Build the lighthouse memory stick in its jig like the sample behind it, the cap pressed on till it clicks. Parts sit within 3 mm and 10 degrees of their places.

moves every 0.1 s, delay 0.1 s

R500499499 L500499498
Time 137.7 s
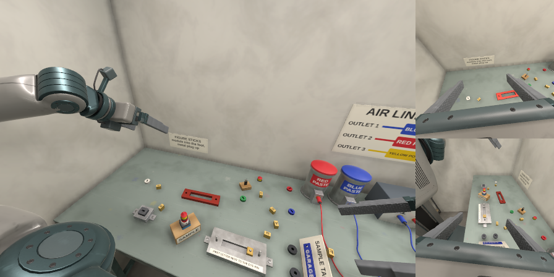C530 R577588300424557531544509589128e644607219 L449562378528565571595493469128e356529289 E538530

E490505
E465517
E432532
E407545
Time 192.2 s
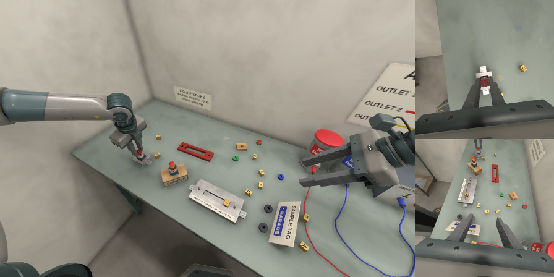C545 R571599317450582528548500588069e662582249 L423634366485597518547491588023e362544314 E508544

L501503500500500513500
hold
L500500499500500506500
hold
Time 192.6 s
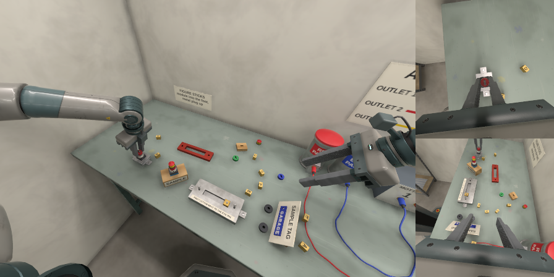C545 R571599317450582528548500588069e662582249 L423635367473595518547497588023e368543320 E508544

hold
hold
hold
R508501509504500507500 L500502499500500503500
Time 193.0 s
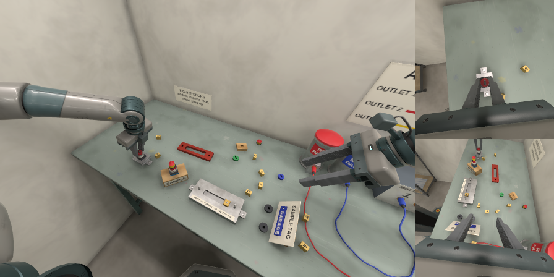C545 R571599316450582528548500588069e662582249 L423635367472594518547497588023e369542321 E508544

R516503518508500514500 L500503499500500505520
R524504527511501519500e511487441 L500503499500501505500
R528503530512502521500 L501499499
R530502532513502522500 L502486499500502502500
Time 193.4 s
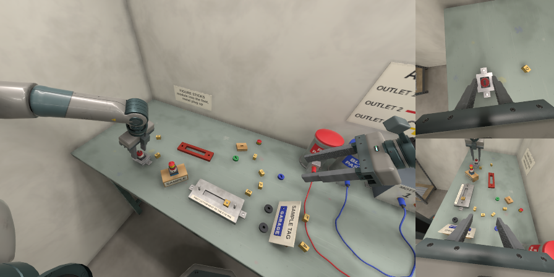C545 R575600322438571533548501588069e664581238 L423636366468593518548500588043e371543323 E508544

R530502533514502522500 L506474501500503501500
R531503534514503521500 L525469505500508500500
R531503532513503521500 L546474508500512500500e532483522
R528503528512503519500 L563481512500516500500e545485531
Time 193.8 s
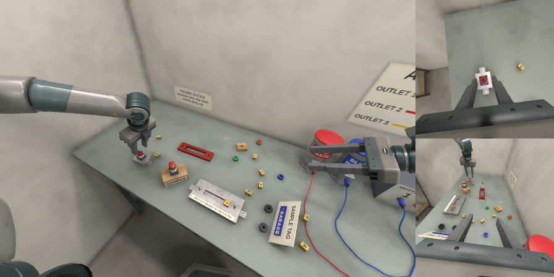C545 R585601333424549543550500587069e665582226 L428629368469593519552500585043e373540324 E508544

R523502522510502516500 L571488513500517500500e552489534
R515501513 L573492513500518500500e555492533
L573495513500518499500e558496531
L573496513500518499500e558497528
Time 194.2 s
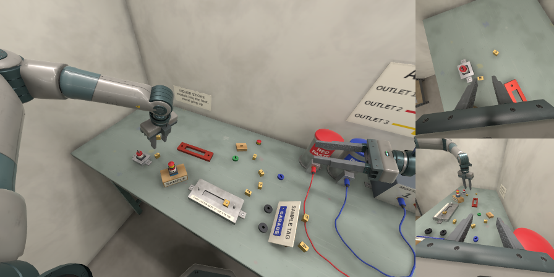C545 R592602340418531549551500586069e659597225 L450625372472593525568501574043e387536334 E508544

L573498513500518499500e558499525
L574498513500518499500e558500522
L574499513500518499500e558501519
L574500513501518499500
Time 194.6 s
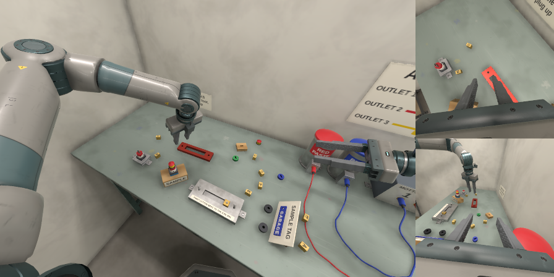C545 R592602341418530549551500586069e659598225 L474624377478593529581501559043e407534342 E508544

L573501513501518499500
L573502512501518500500
L573502512500518499500
L574503512500519499500e558507506
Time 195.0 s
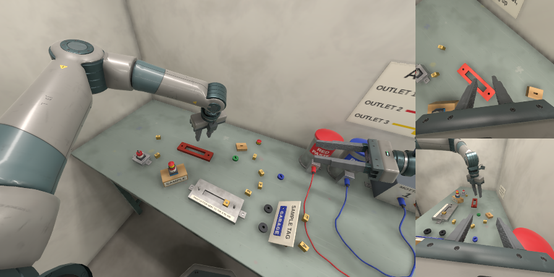C545 R592602340418531549551500586069e659597225 L498625381484593533591501541043e426536347 E508544

L573504513500518499500
L573504512501518499500
L573505512501518499500
L574506512501518499500
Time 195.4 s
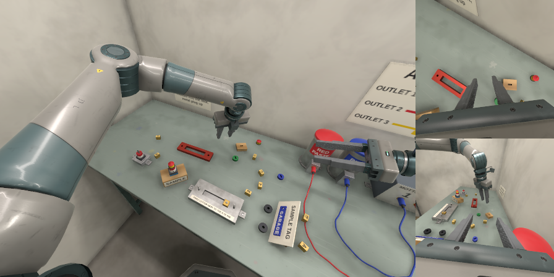C545 R592602340418531549551500586069e658597225 L522626385491593535598501522043e445538349 E508544

L573507512501518499500
L573509513501518499500
L571511512501518499500
L566513511501517499500
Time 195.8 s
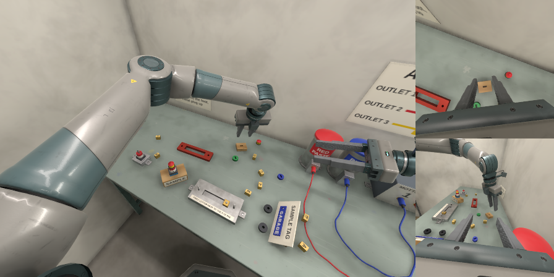C545 R592602340418531549551500586069e658597225 L546629390499593536600501502043e464544347 E508544

L557515510501515499500
L539518507501512499500
L522519504501508499500
L508514502
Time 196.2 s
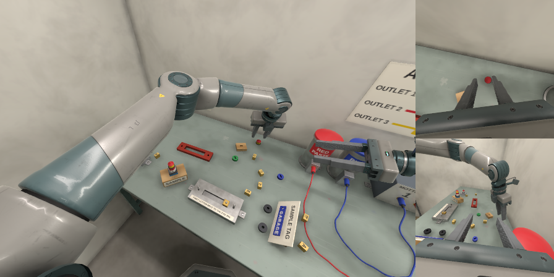C545 R592602340418531549551500586069e658597225 L564635393505593535599500486043e480552343 E508544

L501507501501502500500
hold
R499499499
hold
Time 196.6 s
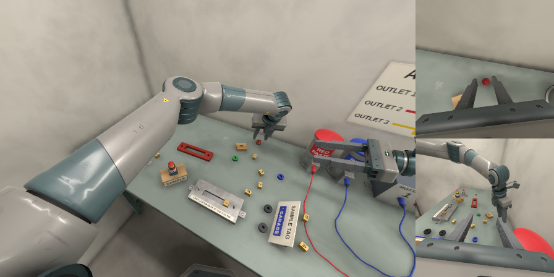C545 R592602340418531549551500586069e658597225 L565638393506593536599500483043e483555342 E508544

hold
hold
hold
R497498500 L497499499
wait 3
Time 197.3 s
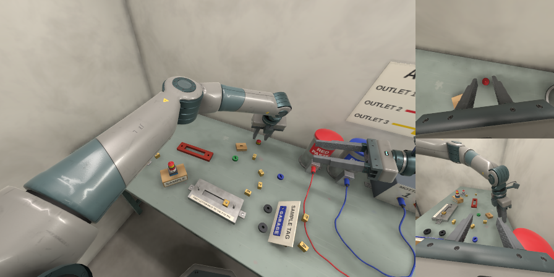C545 R591602341418531549551500586069e658597225 L565638393506593536599500483043e482555342 E508544

hold
L500507500
L501515500
L501519500
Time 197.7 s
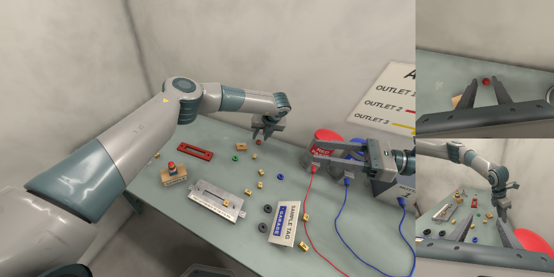C545 R591602341418531549551500586069e658597225 L565639393506593536599500483043e482555342 E508544

L500517499
L499511499
L499507499
hold
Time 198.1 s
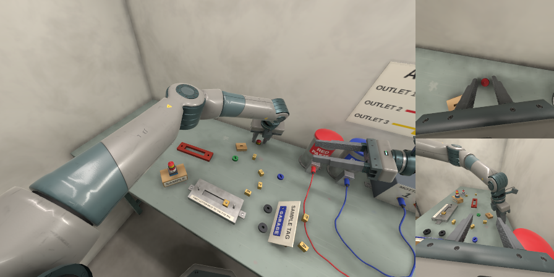C545 R591602341418531549551500586069e658597225 L565644393506593536599501483043e483559341 E508544

hold
hold
L498499499500500499460
L498499499500500499460
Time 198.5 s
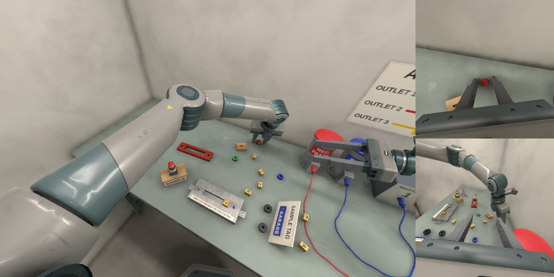C545 R591602341418531549551500586069e658597225 L566645394506593536599500483043e484560341 E508544

L498499499500500500468
hold
L499499499
L499494499
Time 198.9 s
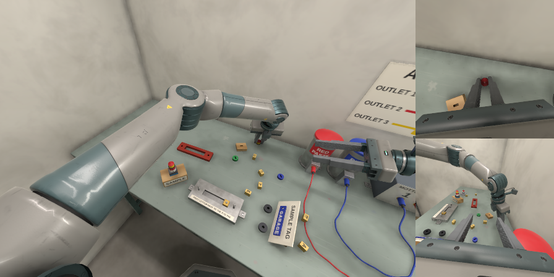C545 R591602341418531549551500586069e658597225 L566645394506593536599500483021e484560342 E508544

L499487499
L499477499
L499472499
L499476499
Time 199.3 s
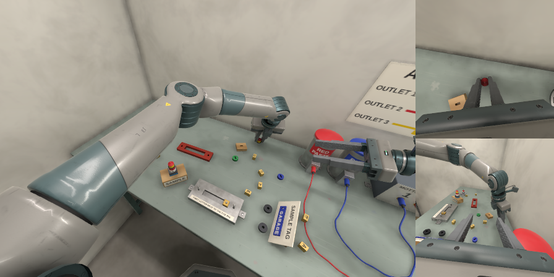C545 R591602341418531549551500586069e658597225 L565641393506593536599500483021e483558342 E508544

hold
hold
hold
hold
hold
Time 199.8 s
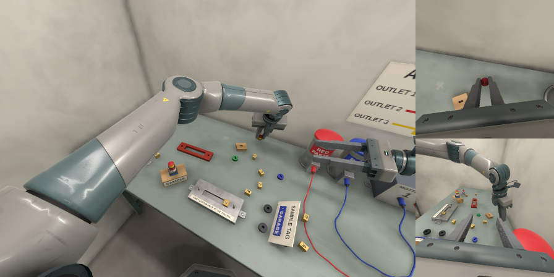C545 R591602341418531549551500586069e658597225 L566637393506593536599500483021e482554342 E508544

L500486491495497497500
L501474483489495495500
L502461476484492492500
R498499499 L502455472481491491500
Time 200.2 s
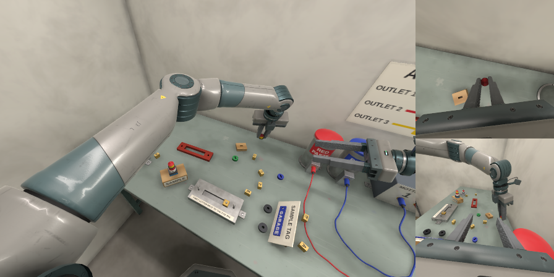C545 R591602341418530549551500586069e658597225 L566632391508595530599496487021e481553342 E508544

L502452470480490489500
L503451469480490488500e485484505
L503450470481490488500
L505450469481490487500
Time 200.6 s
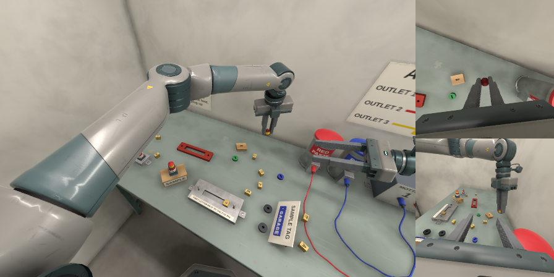C545 R591602341418531549551500586069e658598225 L567617381517598511598483500021e476547344 E508544

L505449470482489486500
L505449470482489485500
L505448471483490484500
L505448471484490484500
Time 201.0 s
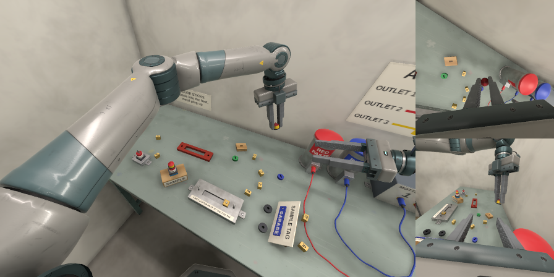C545 R591602341418530549551500586069e658598225 L569601372532595494594469517021e468543346 E508544

L505449473485490483500
L505452474486491484500
L504459478489492486500
L503468483491494489500
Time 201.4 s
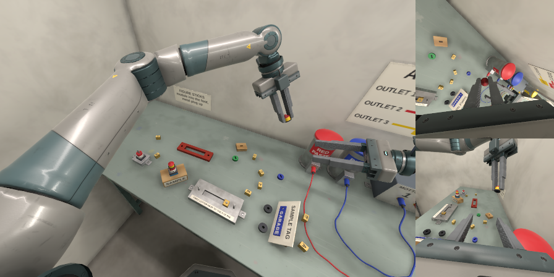C545 R591602341418530549551500586069e658598225 L572585364550585484584457533021e459542348 E508544

L501479489
L500489494497498496500
hold
hold
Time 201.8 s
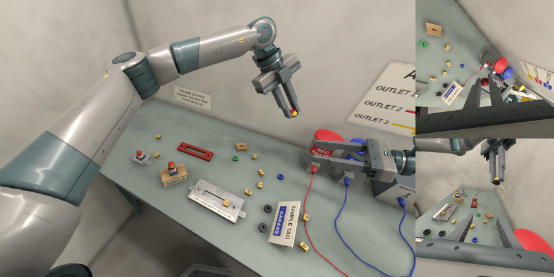C545 R591602341418531549551500586069e658598225 L572579360557580482579453539021e454542349 E508544

hold
L484503500501503501500
L468508500502505503500
L448514501503508505500
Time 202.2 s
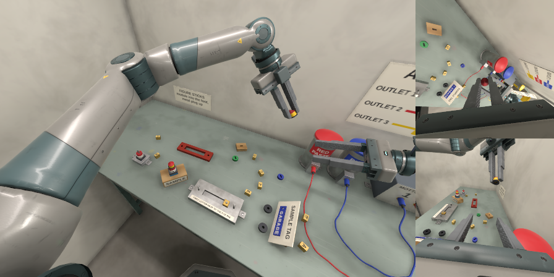C545 R591602341418530549551500586069e658598225 L570579360556580481580453538021e453542349 E508544

L435517501504510506500
L427519501505511507500
L424520501505512507500
L423520501506512507500
